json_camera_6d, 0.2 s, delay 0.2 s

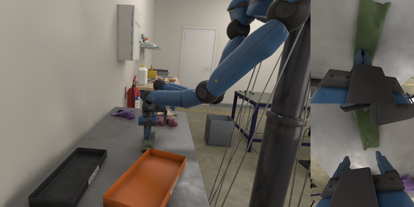R 11 114 1174, -6 97 24, -99 -8 6, 80. L -43 183 1064, -4 97 25, 100 6 -7, 8. Base. Camera 469, 5 -97 -24
{"right": {"position": [0.011, 0.114, 1.174], "rotation": [-0.081, 0.235, -0.969, -0.995, -0.081, 0.064], "gripper": 0.080}, "left": {"position": [-0.043, 0.183, 1.064], "rotation": [0.079, -0.244, 0.967, 0.996, 0.059, -0.066], "gripper": 0.008}, "base": [0.000, 0.000, 0.000]}

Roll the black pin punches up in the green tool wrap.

{"right": {"position": [0.010, 0.114, 1.174], "rotation": [-0.081, 0.234, -0.969, -0.995, -0.080, 0.064], "gripper": 0.080}, "left": {"position": [-0.054, 0.185, 1.065], "rotation": [0.078, -0.239, 0.968, 0.997, 0.046, -0.069], "gripper": 0.009}, "base": [0.000, 0.000, 0.000]}
